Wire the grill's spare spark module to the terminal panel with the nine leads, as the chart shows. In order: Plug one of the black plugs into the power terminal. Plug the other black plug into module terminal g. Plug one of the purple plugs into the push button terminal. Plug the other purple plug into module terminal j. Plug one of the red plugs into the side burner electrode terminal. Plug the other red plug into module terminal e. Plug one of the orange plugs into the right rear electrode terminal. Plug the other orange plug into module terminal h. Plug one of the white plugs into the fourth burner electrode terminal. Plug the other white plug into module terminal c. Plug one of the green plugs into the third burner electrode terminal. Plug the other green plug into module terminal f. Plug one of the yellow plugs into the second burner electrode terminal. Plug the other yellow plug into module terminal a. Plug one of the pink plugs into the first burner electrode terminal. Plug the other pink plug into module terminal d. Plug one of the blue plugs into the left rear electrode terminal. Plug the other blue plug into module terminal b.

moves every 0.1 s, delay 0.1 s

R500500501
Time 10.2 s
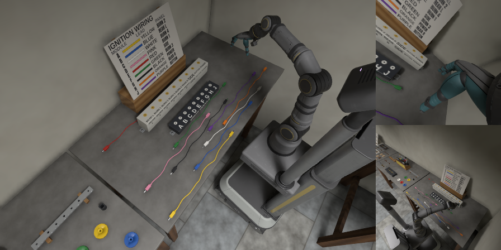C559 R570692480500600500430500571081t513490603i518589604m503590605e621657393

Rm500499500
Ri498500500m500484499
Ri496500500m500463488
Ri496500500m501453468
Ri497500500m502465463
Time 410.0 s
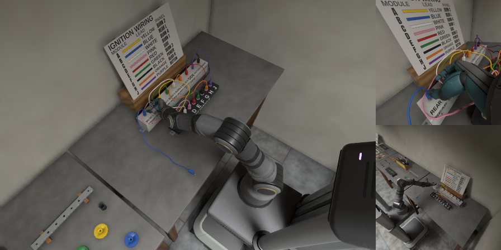C559 R461715406420558517523504597016t513520604i513559605m505537562e536643328

R519470486504491499500
R514479483505487499500
R509489479507484499500
R506495476508481499500
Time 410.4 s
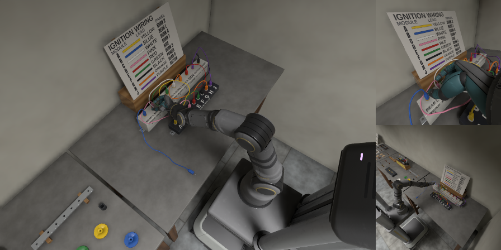C559 R468704400419558510511498599016t513520604i513559605m505537562e549635326

R504499474509479498500
R503500474509478498500
R503501474509478498500
R503501473509479498500
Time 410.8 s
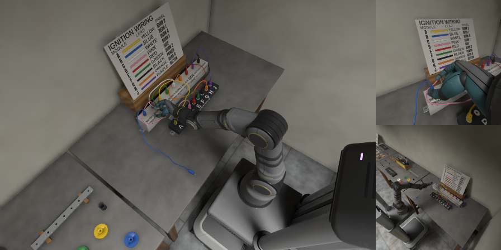C559 R469704390419559496486487598016t513519604i513559605m505537562e557632327

R503501473509479499500
R502500473509479499500
R503501474508479498500
R503500474509479498500
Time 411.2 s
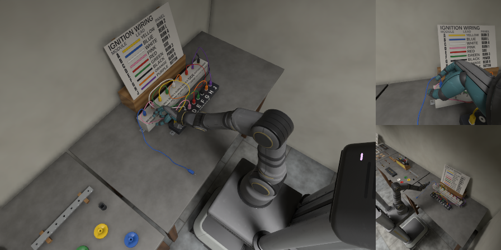C559 R471704380423562483461476589016t513519604i513559605m505537562e560631327

R503500474509478498500
R503500475509478498500
R503501475508479498500
R503501474509479498500
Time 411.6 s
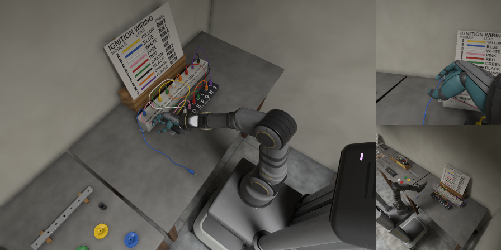C559 R472704370431566470438468572016t513519604i513559605m505537562e562631326

R502500474509479499500
R502500474509479499500
R502500474508479498500
R503500474509479498500
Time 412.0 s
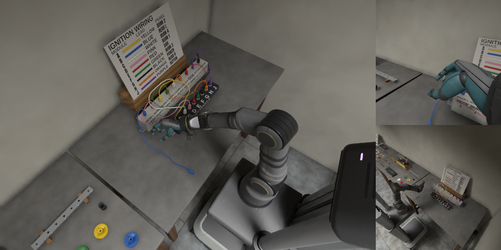C559 R473705360441571462422462550016t513519604i513559605m505537562e563630326

R503500474509479498500
R503501475508479498500
R504503479507479497500
R506507484506479496500
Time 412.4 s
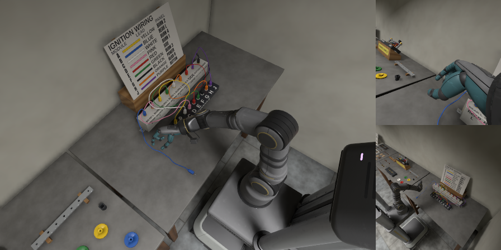C559 R475705350454577456411461523016t513519604i513559605m505537562e563630326

R509511490504479495500
R512515495503479494500
R513517499502479493500
R514519500502479492500
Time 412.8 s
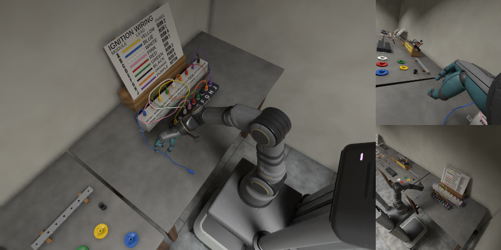C559 R479710346472582451406466497016t513519604i513559605m505537562e559632329

R514519501501479491500
R514520501501479491500
R514520501501478492500e478513514
R514520500502478492500
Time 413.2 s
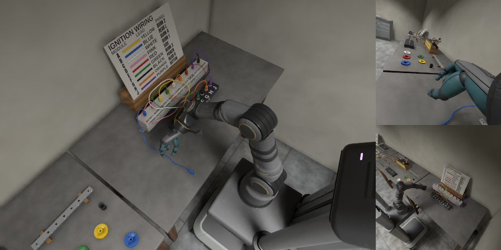C559 R485717346494585448407476471016t513519604i513559605m505537562e553635335

R514520500502479492500
R514519500502479492500
R514519500501479492500
R514520499501479492500
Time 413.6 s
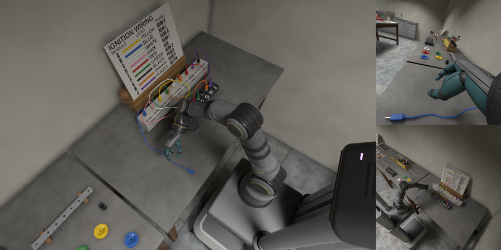C559 R491724346517586451417486446016t513519604i513559605m505537562e545640339

R514520499501479491500
R515520499502479492500
R515521498502480492500
R515523498502483494500
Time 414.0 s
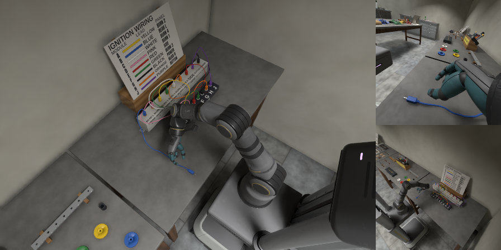C559 R497732346537584460433495426016t513519604i513559605m505537562e539646342

R513524497501487495500
R511523497501491497500
R508518497500495498500
R506513497
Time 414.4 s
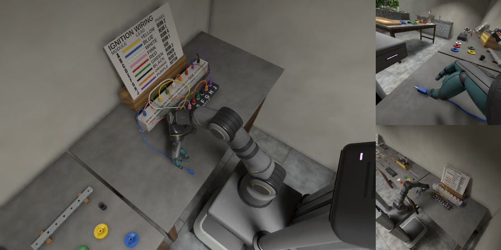C559 R502740345548582468445500416016t513519604i513559605m505537562e534651343

R504507498
hold
hold
hold
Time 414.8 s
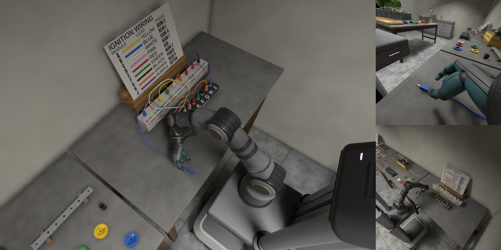C559 R503743344549581468446500416016t513519604i513559605m505537562e533652343

R503504498
R506509496501500500500
R510515494
R511517494501499501500
R510516494
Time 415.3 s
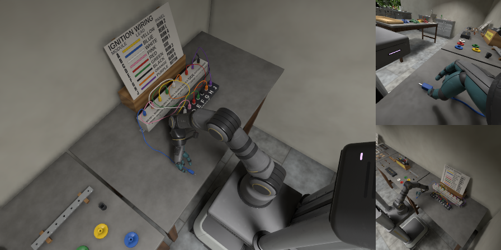C559 R505746343549582469446500416016t513519604i513559605m505537562e532653343

R508512496
R505507497
hold
hold
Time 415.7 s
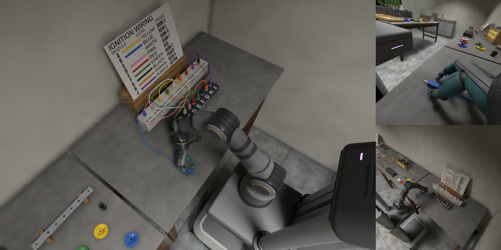C559 R508751341548582470447500415016t513519604i513559605m505537562e532653344

R500499501
hold
Rt500503500i500499500
Rt500505500i500497500
Rt500505500
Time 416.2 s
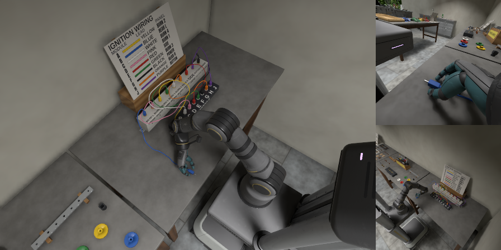C559 R508751341548582470447500415014t513521604i513559605m505537562e532653344

Rt500504500i500497500
Rt500504500i500497500
Rt500504500i500497500
Rt500504500i500497500
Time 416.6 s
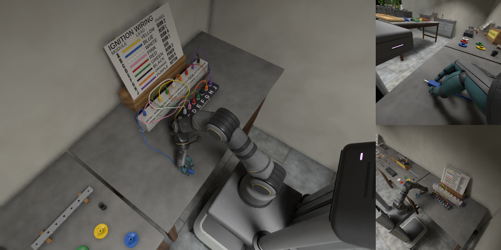C559 R508751341548582470447500415007t513526605i513555605m505537562e532653344

Rt500504500i500497500
Rt500504500i500496500
Rt500504500
Rt500504498i500496499
Rt501513495i502488496m500500498
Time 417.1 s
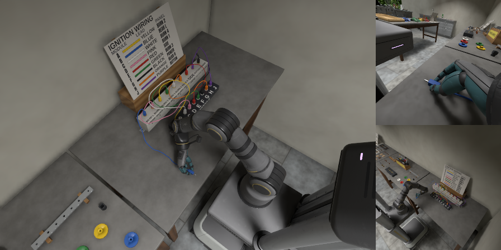C559 R508751341548582470447500415003t513530605i513553605m505537562e532653344

R500500500t502521490i504480491m500500497
Rt502522490i504479490
R500499500i501478490m500500497
R500496501t506520491
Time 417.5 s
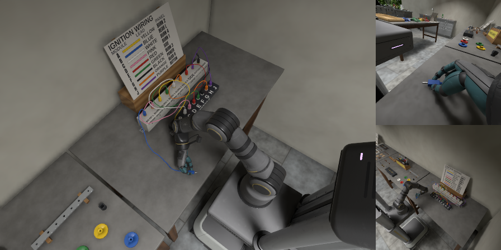C559 R508751341548582470447500415000t510533603i520550605m505537560e532654344

R499492502t508521491i502479491m500500497
R499485504501501501500
R498481507502501503500
R499479512504500507500m500500498
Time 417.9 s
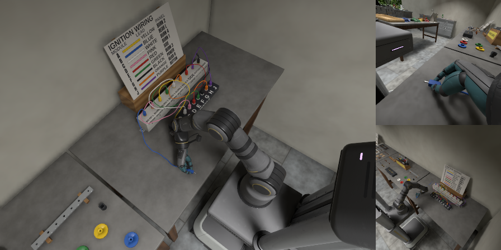C559 R508748342548582470447500415000t512532604i515551605m505537556e533652343

R500480516506500510500
R502483521509500513500
R503487524511501515500t506521491i501478490m500501498
R504489526512501517500
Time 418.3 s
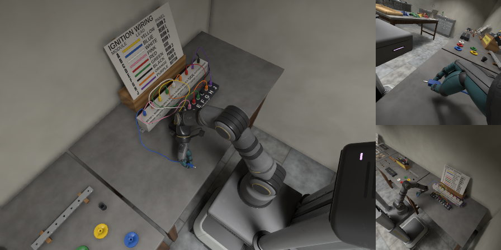C559 R507741347538589476446500416000t512532604i516551605m505537555e538646341

R504490527512501518500
R505491527512501518500
R505491527513501517500
R504492526513501517500
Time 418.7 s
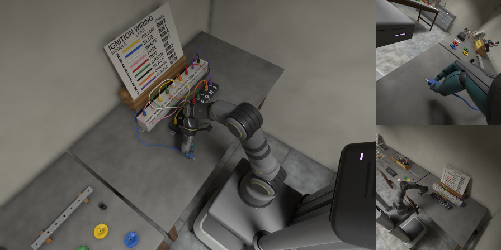C559 R508738357517598490445501417000t515532604i514551605m505538553e546640339

R504492526513500517500
R504492526512500518500
R504492527512500518500
R504492527512501518500
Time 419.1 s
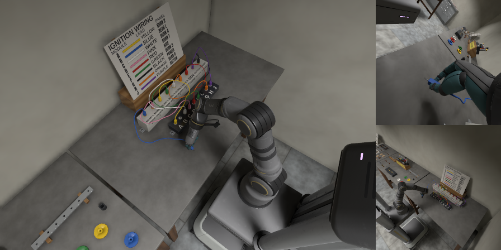C559 R508735367495600505444502417000t516532604i514551605m505538553e553636338

R504493527512501518500
R504492526513501518500
R505493526513501518500
R504493526512501518500
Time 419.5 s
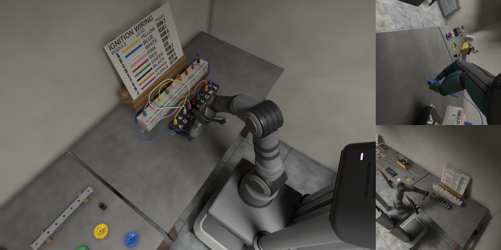C559 R509733376475595518443501418000t516532604i514551605m505538553e558635338

R504494527512501518500t501521490
R503494527512501517500
R503494527513501517500
R502494526512501517500
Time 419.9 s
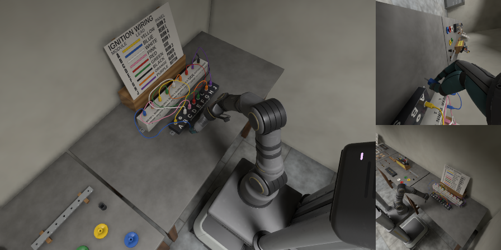C559 R510730387453581534442501419000t516532604i514551605m505538553e561635340

R501495527512501517500
R496498527510500514500
R489502527508500511500
R480508526505500507500
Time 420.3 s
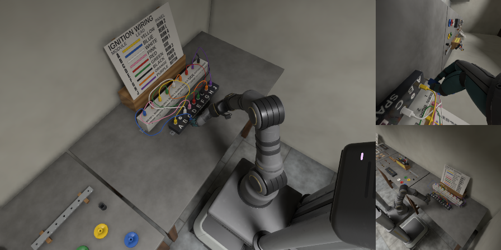C559 R509727397438564545441500419000t515532604i514551605m505538553e561638346

R475511525503501505500
R474513522
R477512518e492516517
R483510512t500521490
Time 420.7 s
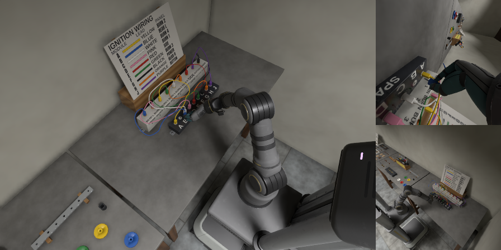C559 R501731406434557548441500420000t515532604i514551605m505538553e557644354

R490507508
hold
R498501501
hold
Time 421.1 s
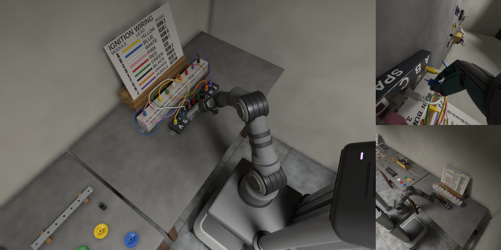C559 R497734410434557549440500420000t514532604i514551605m505538553e556648357

hold
hold
hold
hold
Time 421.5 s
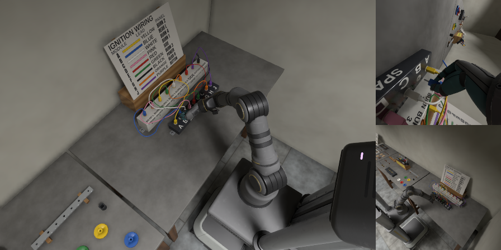C559 R496734410434557549440500420000t513532604i514551605m505538553e556648357

hold
R500503501501500501500
R501505502502500503500
R501507502502500503500
R500506501
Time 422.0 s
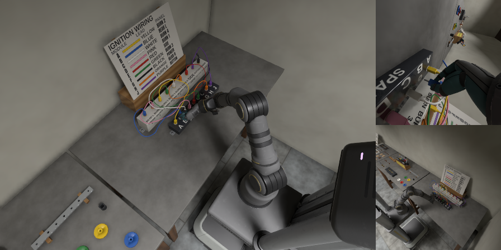C559 R497735410433555550440500420000t513532604i514551605m505538553e556648358

R500505500
R500504500
R500505500
R500506500
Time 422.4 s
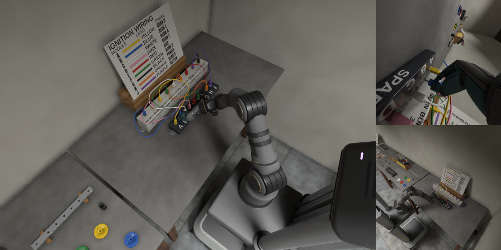C559 R497737410432554550440500420000t513532604i514551605m505538553e556650359

R500507500
R500507500
R500508500
R500509501
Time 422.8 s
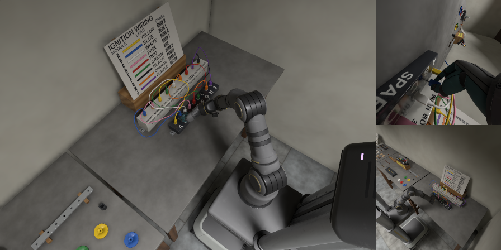C559 R497739410432554550440500420000t512532604i514552605m505538553e555651360

Rt505520491
hold
hold
hold
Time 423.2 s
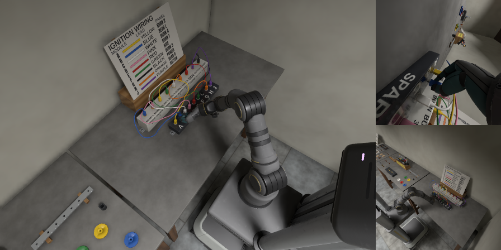C559 R497740410432554550441499420000t511532604i513552605m505538553e555652361

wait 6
R500502501t504513496i502486495
R500499500t500502499i500497499
Rt500499500i500501500
R499497500t500499500i500502500
R499493501t500499500i500502500
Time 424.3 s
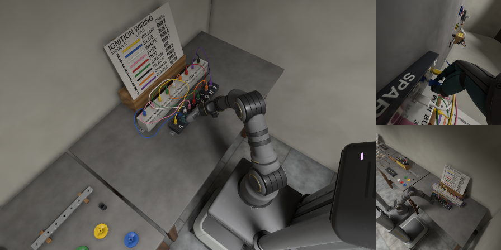C559 R497740410432554550440500420002t512531604i513552605m505538553e555651361

R498488501t500498500i500502500
R498486501
R497487501t500497500m500500501
R498492501t501496500m500499504
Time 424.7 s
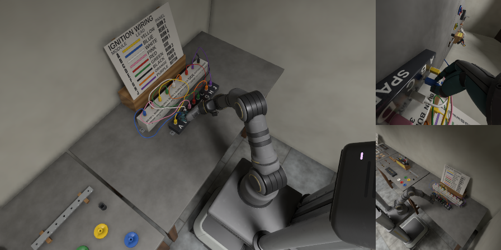C559 R496736410433554550440500420005t511529604i513555605m505538553e555649359

Rt501496500i500499500m500500505
Rm500499503
Rm500500502
Rm500500502
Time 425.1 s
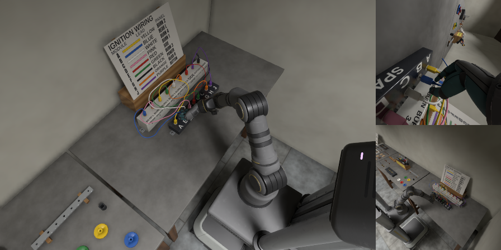C559 R496734410433554550440500420009t512524604i513555605m506537557e556648358

hold
Rm500500502
Rm500500502
R499500500
Rm500500502
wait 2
Rt501502500i500498500m500500501
Rt500504500i500496500
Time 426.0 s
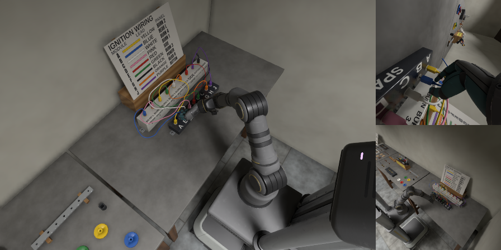C559 R495734410433554550440500420009t512524604i513555605m506537562e555649358

Ri500496500
Rt500503500i500495500
Rt500503500i500495500
Rt500503500i500495500
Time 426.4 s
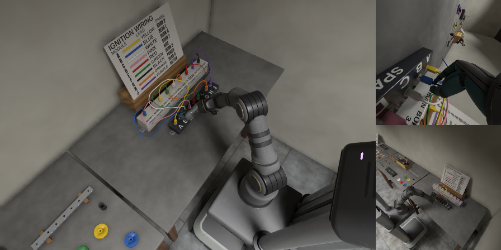C559 R495734410433554550440500420002t513528604i513550605m506537562e555649358

Rt500503500i501495500
Rt500503501i501495500
Rt500503501i500499500
Rt501504499i501494498
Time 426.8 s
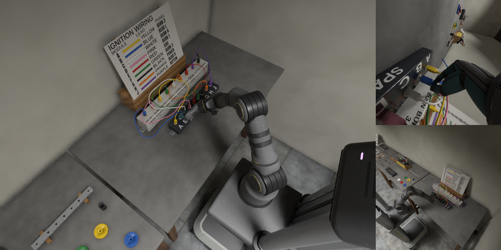C559 R495734410432554550440500420000t513530605i514546606m506537562e555648358

Rt501511496i502486495m500500498
Rt502517494i503482493m500500497
Rt502518494i503483493
R501503500m500500497
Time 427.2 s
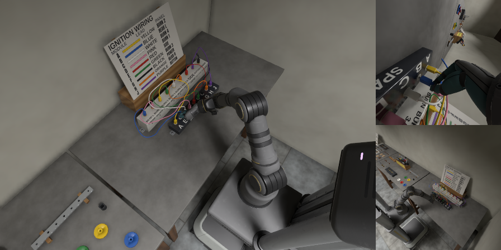C559 R495734410432554550440500420000t513531605i514542605m506537560e555648358

R502506500t502519493i503482492
R502509501m500500497
R502511502
R502513502t503519493m500500497
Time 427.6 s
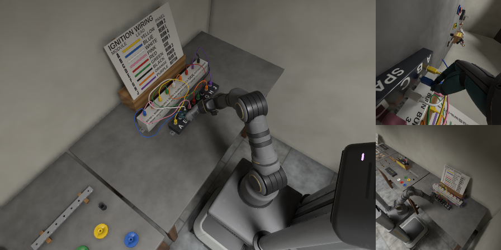C559 R495735410432553550441500420000t511531605i514542605m506537557e555649359

R503516502
R503517502
R503519502m500501498
R503520502
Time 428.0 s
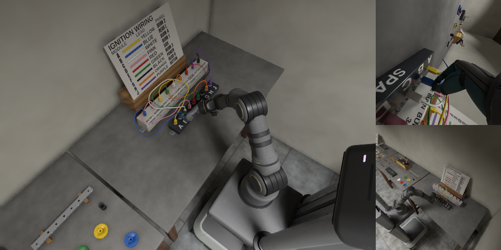C559 R496735410431552550441499419000t509533604i514543606m506537555e555650359

R504521503
hold
R505515501
R504509501
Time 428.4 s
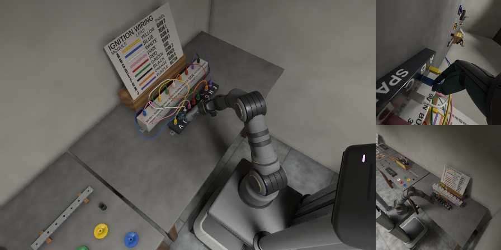C559 R495737410431552550441499419000t508533604i514544606m506538553e555651360

R503502500
R503498500
R502495500
hold
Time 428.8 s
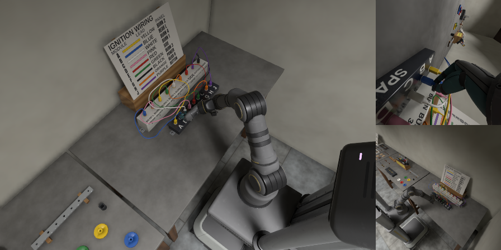C559 R495736410432554550441499420000t510534604i514544606m506538553e555650359

R503496499
hold
hold
R501499500
hold
